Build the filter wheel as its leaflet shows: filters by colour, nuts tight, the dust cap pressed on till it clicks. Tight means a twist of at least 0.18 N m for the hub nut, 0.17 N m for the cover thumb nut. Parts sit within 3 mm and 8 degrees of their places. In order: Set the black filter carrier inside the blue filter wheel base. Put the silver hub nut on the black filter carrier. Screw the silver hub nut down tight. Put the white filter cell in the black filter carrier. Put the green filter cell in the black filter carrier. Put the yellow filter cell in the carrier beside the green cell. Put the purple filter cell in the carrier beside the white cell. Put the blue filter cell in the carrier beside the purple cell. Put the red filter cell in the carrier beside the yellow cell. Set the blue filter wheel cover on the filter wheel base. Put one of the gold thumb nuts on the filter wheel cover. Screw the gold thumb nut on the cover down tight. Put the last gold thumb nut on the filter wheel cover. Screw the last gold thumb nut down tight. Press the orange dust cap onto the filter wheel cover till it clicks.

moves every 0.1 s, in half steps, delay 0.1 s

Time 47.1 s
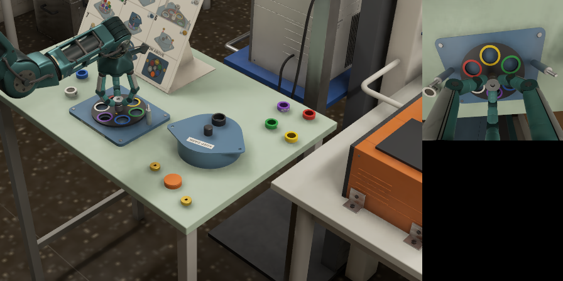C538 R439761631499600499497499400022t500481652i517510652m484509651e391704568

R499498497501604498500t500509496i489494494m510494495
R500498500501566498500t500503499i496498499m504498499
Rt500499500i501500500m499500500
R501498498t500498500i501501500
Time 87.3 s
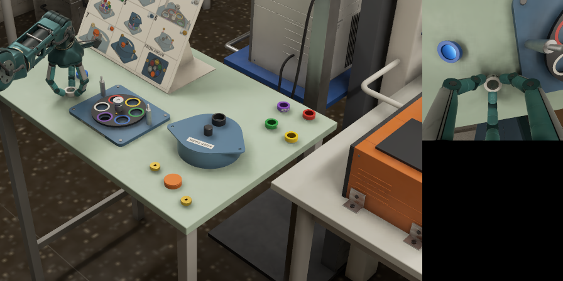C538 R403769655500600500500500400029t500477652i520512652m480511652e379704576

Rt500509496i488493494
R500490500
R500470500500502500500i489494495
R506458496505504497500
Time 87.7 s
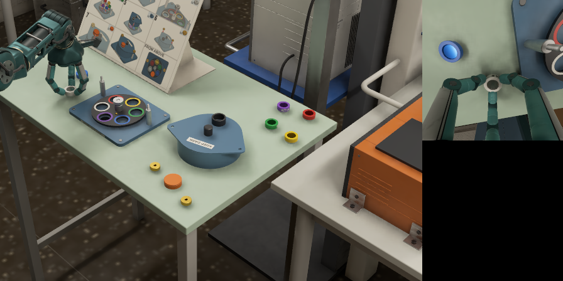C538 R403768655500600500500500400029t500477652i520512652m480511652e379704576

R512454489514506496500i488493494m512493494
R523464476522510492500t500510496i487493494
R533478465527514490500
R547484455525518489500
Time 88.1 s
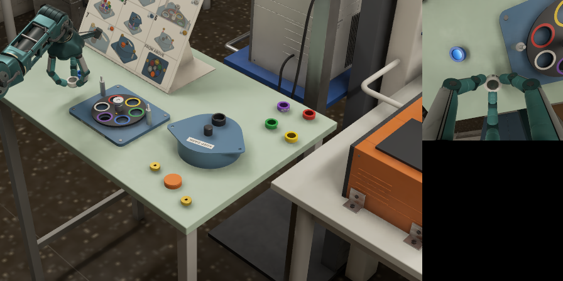C538 R407759651505599514494514401029t500477652i520512652m480511652e376708565

R558478446519524494500
R565476444506526500500
R562482449489524507500
R554486459477520513500
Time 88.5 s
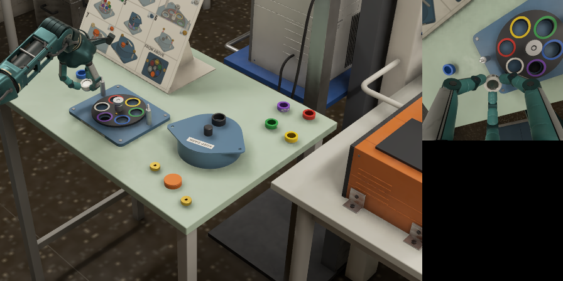C538 R420755640509598518477519405029t500477652i520512652m480511652e375709558

R544490470474516514500
R532504479477512511500
R519526487482508509500
R508534494490506505500
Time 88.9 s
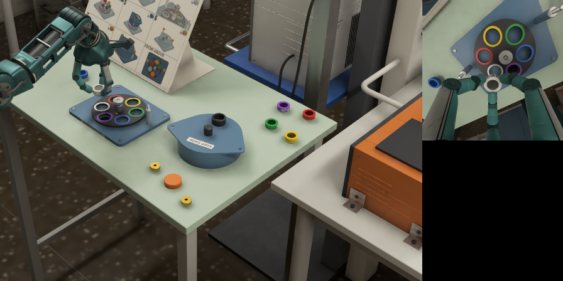C538 R427756634501600502467502406029t500477652i520512652m480511652e382707564

R501528496
R500514500
hold
R500500500500500500500
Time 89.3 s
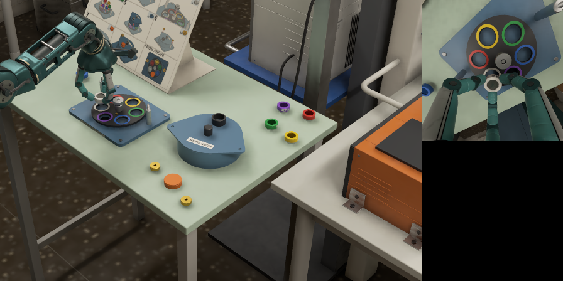C538 R427760634500600500466500406029t500477652i520512652m480511652e382707564

hold
R500500500
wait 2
R499510502
R501520503
R501524503
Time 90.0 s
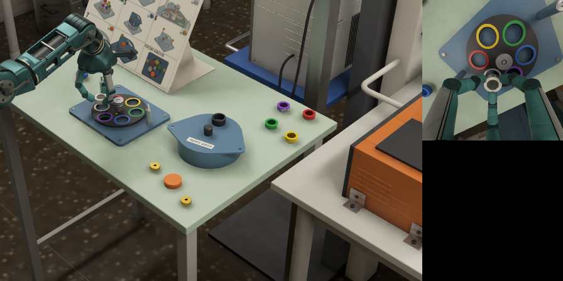C538 R427762634500600500466500406029t500477652i520512652m480511652e382707565

R500522500
R498516499
R500510500t500507497i490494495m509495496
R500504500t500502499i497498499m503498499
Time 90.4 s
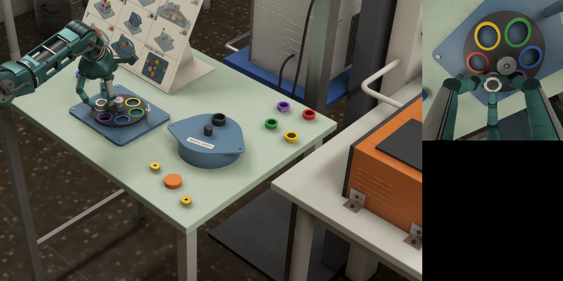C538 R427766634500600500466500406029t500477652i520512652m480511652e382707565

Rt500499500i501500500m499500500
Rt500499500i501501500m499501500
Rt500498500i501501500m499501500
Rt500498500i502501500m498501500
Rt500496500i504502500m496502500
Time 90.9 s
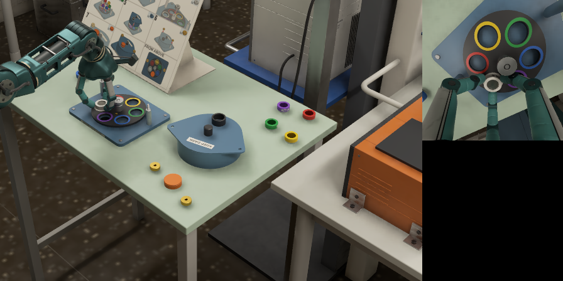C538 R427766634500600500466500406034t500475652i522513652m478513652e382707565

Rt500496500i504502500
hold
Rt500498500
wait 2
R500482500m499500500
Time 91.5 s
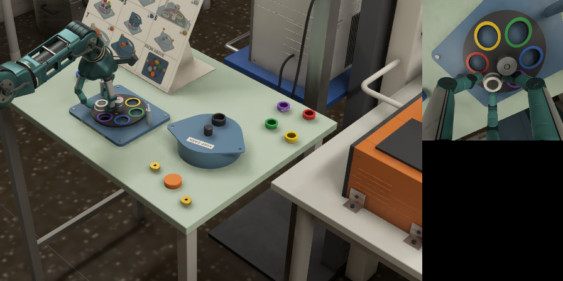C538 R427766634500600500466500406043t500470652i526515652m475515652e382707565

R501462498503498497500t500499500i501501500m498501500
R503450492512498489500
R501452484521500482500
R504462476527500477500
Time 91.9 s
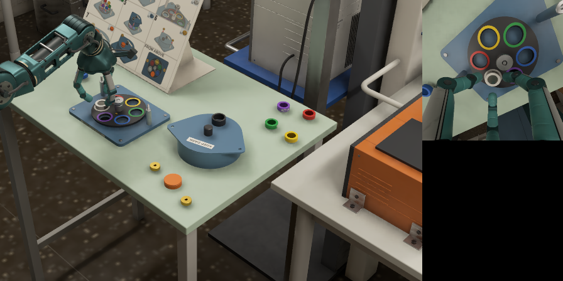C538 R428758634505600506467507406045t500469652i527515652m473515652e378709559

R508474471527500475500
R512486470528498474500
R517492470528498474500
R522496467528498474500
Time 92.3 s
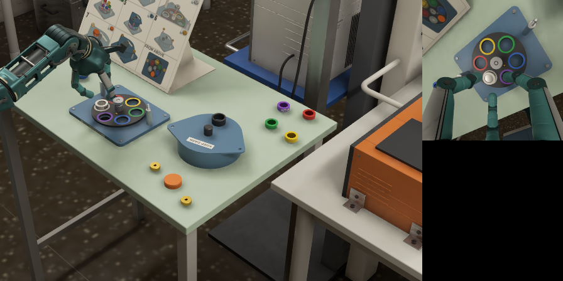C538 R430753628522594525471531410046t500469652i527515652m473516652e369711546

R530496466527500471500
R544494462521500469500
R561492457514500471500
R575488447503500478500
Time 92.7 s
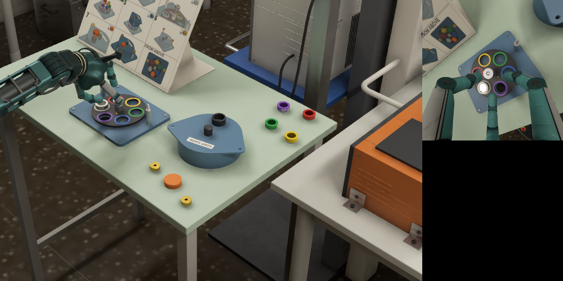C538 R438751621540582541480551416046t500469652i527515652m473516652e362711540

R584486440492500487500
R584484440483500494500
R577486441480502497500
R557488456484502499500
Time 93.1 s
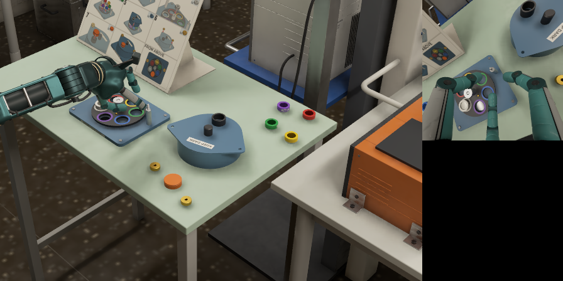C538 R455748609547581536484548413046t500469652i527515652m473516652e367711544

R537492472490500499500
R517496487494500500500
hold
hold
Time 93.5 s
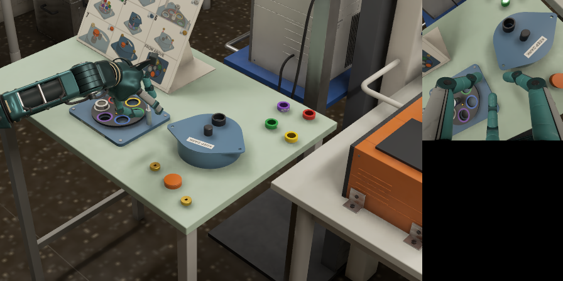C538 R462747603547583530484542410046t500469652i527515652m473516652e371711545

hold
hold
hold
B503500500
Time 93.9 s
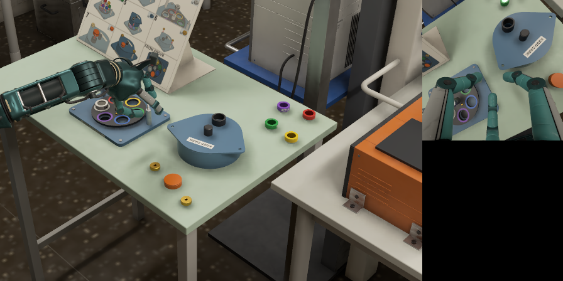C538 R462747604547583530484542410046t500469652i527515652m473516652e371711545

B511500500
B523500500
B536500501
B547500502
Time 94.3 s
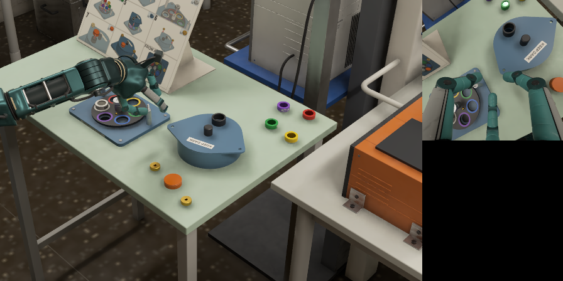C538 R468746608548582530484542411046t500469652i527515652m473516652e377711550

B556500502
B562500502
B566500502
B567500501
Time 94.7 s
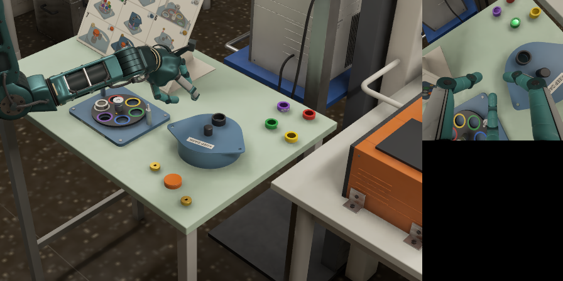C538 R489747624547583530484542410046t500469652i527515652m473516652e397711565

B567500501
B563500500
B557500500
B549500500
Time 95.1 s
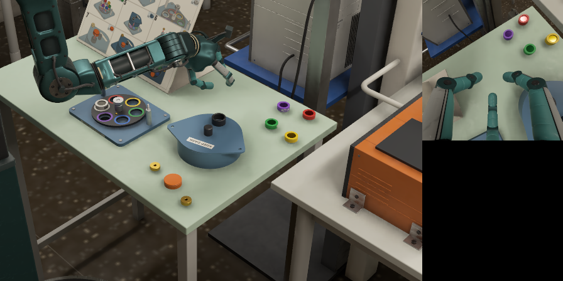C538 R510747640547583530484541410046t500469652i527515652m473516652e419711581

B540500500
B528500500
B515500500
hold
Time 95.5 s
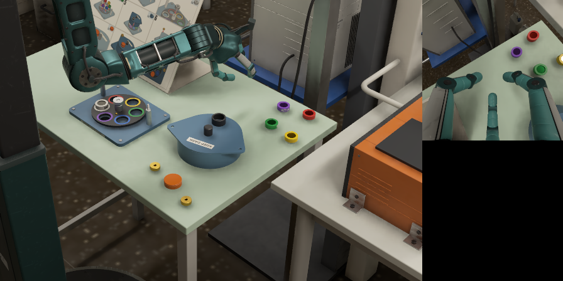C538 R520747648547583530484541410046t500469652i527515652m473516652e429711589

hold
hold
hold
hold
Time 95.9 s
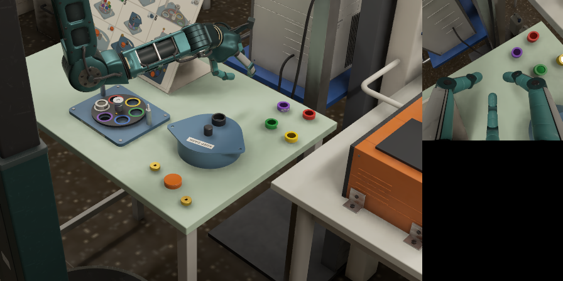C538 R519746647547583530484542410046t500469652i527515652m473516652e429711589

hold
hold
hold
hold
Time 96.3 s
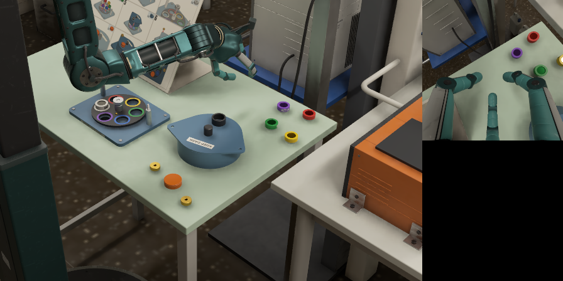C538 R520747647547583530484541410046t500469652i527515652m473516652e429711589

R510506484496498499500
R524514468491494497500
R540520444484490490500
R552524427481488487500
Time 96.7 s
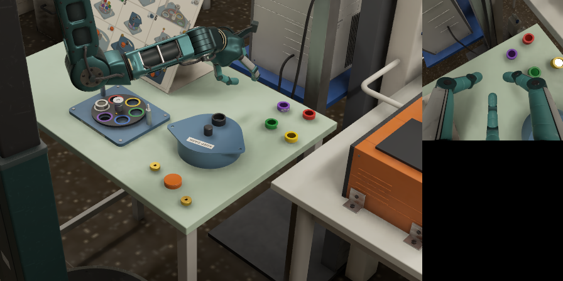C538 R524749641549583527489536407046t500469652i527515652m473516652e431711589

R550528426478486497500
R545526437477488511500
R535518453478490522500
R529510465478492528500
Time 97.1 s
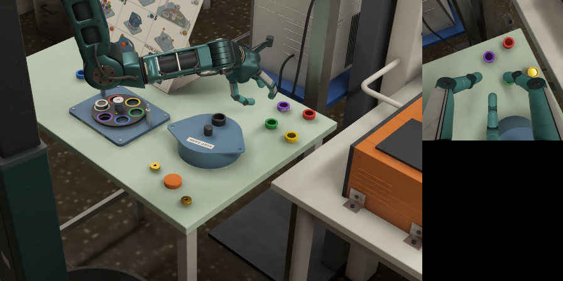C538 R533754627543588518497522402046t500469652i527515652m473516652e443709590

R524504472480494533500
R523502476481494536500
R520504479483494537500
R517508480484496535500
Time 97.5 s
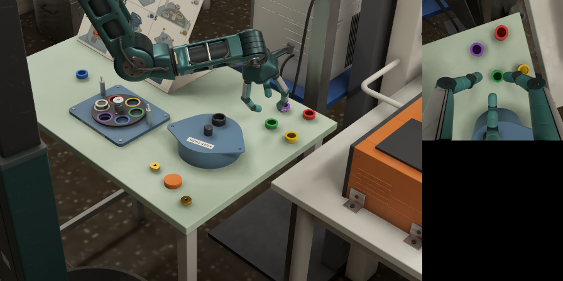C538 R537756622519598507498508400046t500469652i527515652m473516652e461703592

R513518486488496530500
R510524491492496525500
R503524497495498515500
R501518498496500507500
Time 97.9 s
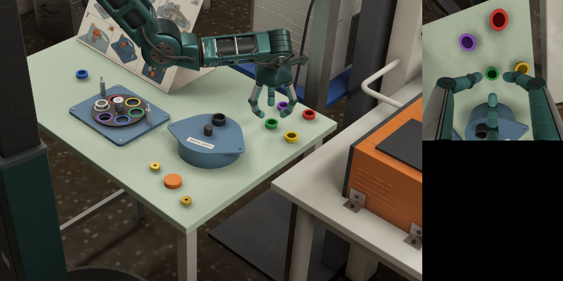C538 R539760619501600501500501400046t500469652i527515652m473516652e473696593

hold
hold
hold
R501514503
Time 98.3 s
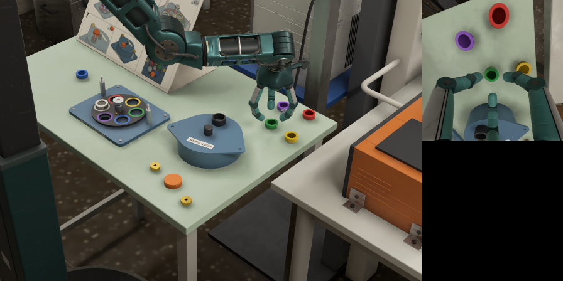C538 R539761619500600500500500400046t500469652i527515652m473516652e474695593

R501526504
R501532504
R501530503t500502500i498499500m502499500
R500522500i496498499m503498499
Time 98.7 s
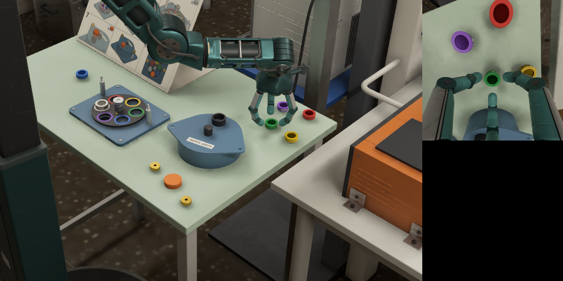C538 R539767620500600500500500400046t500469652i527515652m473516652e474695594

R500512500t500507498i490494497m510494497
Rt500501500i498499500m502499500
R500502500t500505499i494497498m506496498
Rt500498502i504502502m496502502
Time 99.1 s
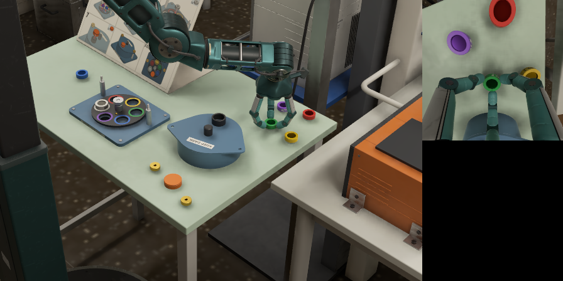C538 R539769620500600500500500400035t500473652i521512652m478513652e475694594

Rt500503501i498499501m502499501
Rt500502499i497498499m503498499
Rt500514494i483490492m517490492
Rt500521490i474485485m526485485
Rm524486486
Ri477487487m523487487
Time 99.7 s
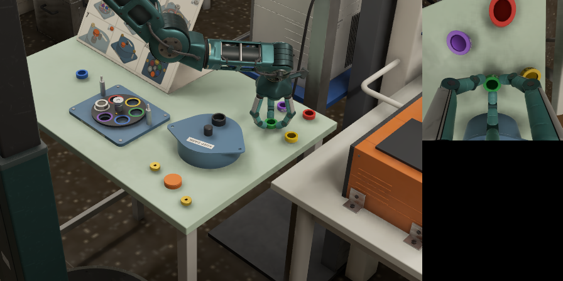C538 R539769620500600500500500400028t500477651i519511651m481511651e475694594

Rt500518492i478487487m522487488
Rt500517492i479488488m521488488
Rt500517493m520488489
R500488500502498501500t500516493i480488489
R498470499503498499500i480488489m519488489
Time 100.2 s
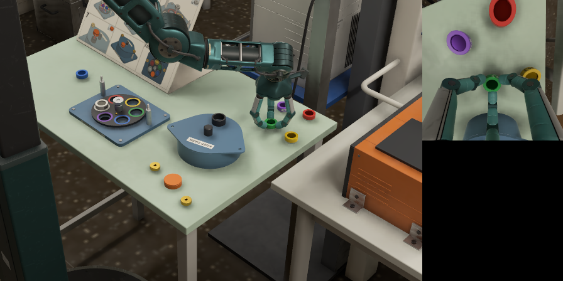C538 R539768620500600500500500400028t500476651i519511651m481511651e475694594

R489454501505494491500
R474448502508488482500i481489490m519489490
R456450504510484476500
R441458505512480472500t500515493m518489490
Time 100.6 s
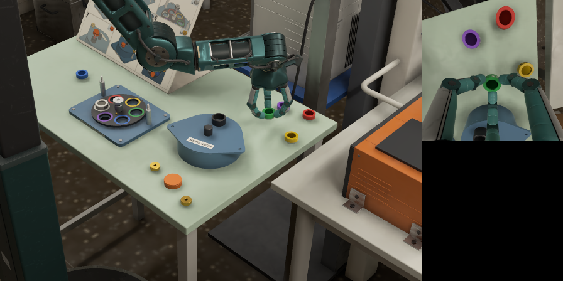C538 R535758620511599506508505400028t500477651i519511651m481511651e464701592

R430466506512478470500
R423470503514478471500
R415470503513478473500
R405470500511476474500
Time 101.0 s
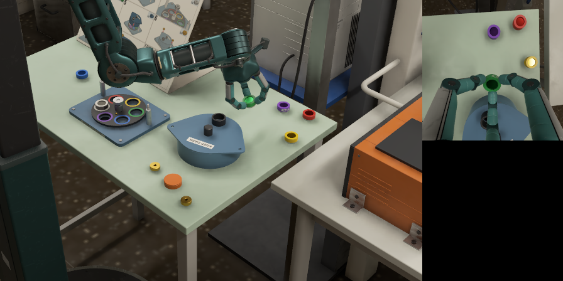C538 R519751621530594518525511404028t500476651i519511651m481511651e441709589

R398468501508472477500
R394470502505470485500
R394476508497470495500
R396484515490470505500
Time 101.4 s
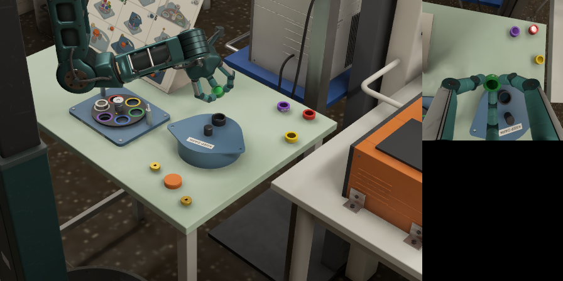C538 R498745622536589528545509411028t500476651i519511651m481511651e421711587

R396494520483470511500
R396502520479474518500
R394506519478478522500
R393508517477482524500
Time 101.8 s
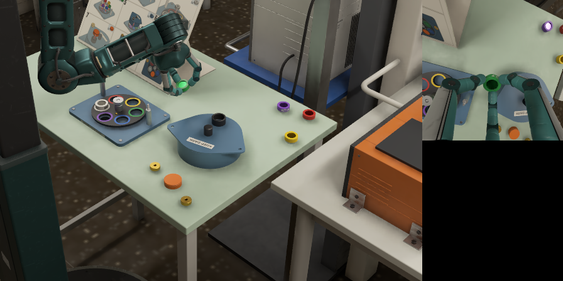C538 R476745626522596520560503420028t500476651i519511651m481511651e413710584

R394514515477486524500
R399524512477488524500
R416534510478492520500
R445544507483494518500
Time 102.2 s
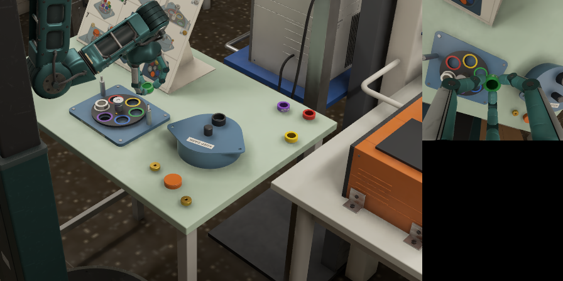C538 R454749628505600504566500425028t500476651i519511651m481511651e410709578

R472542503490496511500i482488490m518488491
R491530501i482488490m518488491
R497516501i482488490m518488491
R500506500t500515494i482488490m518488490
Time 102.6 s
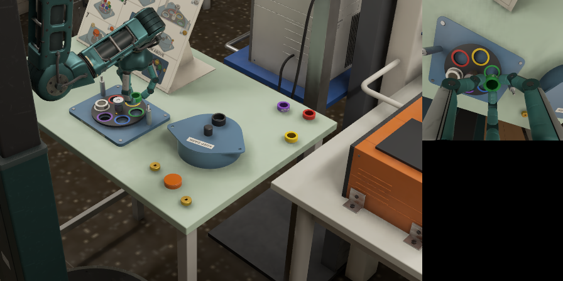C538 R451756628501600500568499426028t500476651i519511651m481511652e410709576

Ri482488490m518488490
Ri482488490m517488490
Rt500514494i483488491m517489491
Ri483489491m517489491
Ri484489491m516489491
R500508500t500513494i484489491m516489491
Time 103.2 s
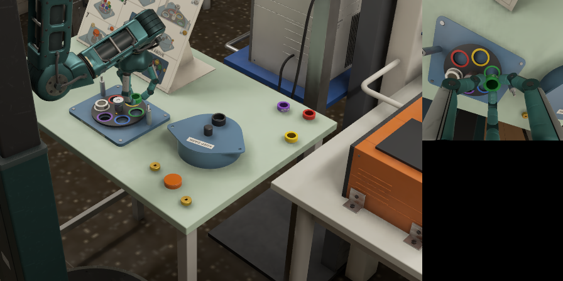C538 R451756628500600500568500426028t500476652i519511651m481511652e410709576

R500524500499500502500i484489491m516489491
R500534500i484489491m515489491
R501536503i484489491m516489491
R501532503i484489491m516489491
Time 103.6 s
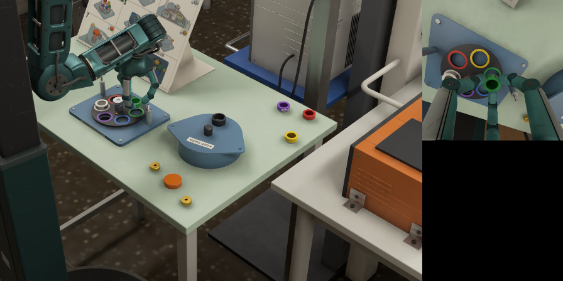C538 R451761628500600500567500426028t500476652i519511651m481511651e410709577

R500522500i484488491m516489491
R500512500t500507497i492494496m508494496
R500506500t500499500i500500501m501500500
Rt500499500i501500500m499500500
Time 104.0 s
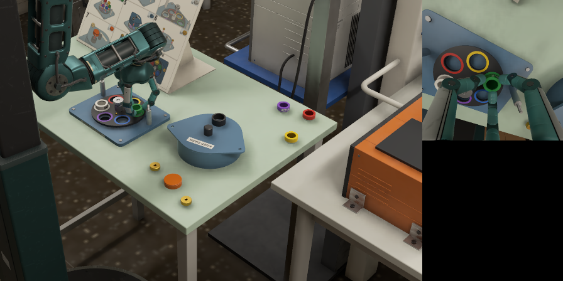C538 R451765628500600500568500426029t500476652i519511651m480511652e410709576

Rt500498500i501501500m499501500
Rt500498500i502501500m499501500
Rt500498500i502501500m498501500
Rt500498500i502501500m498501500
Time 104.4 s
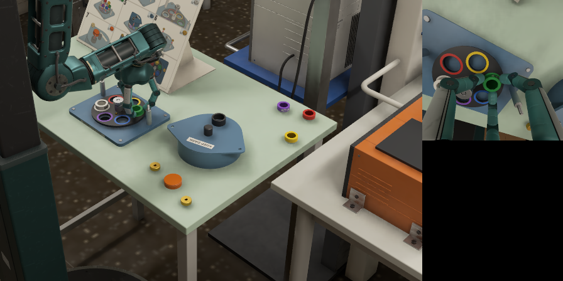C538 R451766628500600500568500426036t500473652i522513652m478513652e410709576

Rt500499500
Rt500499500i503502500m498501500
Rt500499500m498501500
Rm498501500
Rt500499500i502501500
Rm499501500
hold
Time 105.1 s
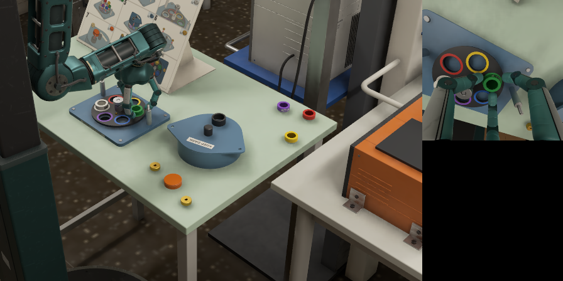C538 R451766628500600500568500426043t500471652i526515652m474515652e410709576

hold
R500480500
R504458499503502499500t500498500i501501500m498501500
R523440506509508492500
R545434509513516487500
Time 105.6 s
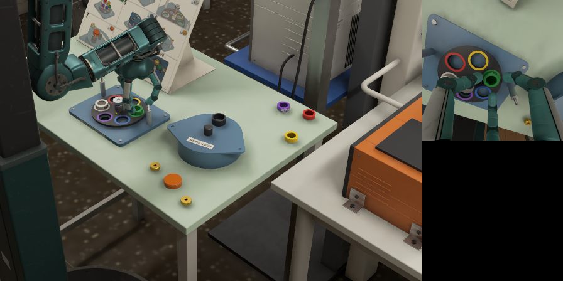C538 R453758629502600503566501425045t500469652i527515652m473515652e409709577

R572440512515520486500
R593450512518524485500
R603462507518528483500
R606472498518530483500
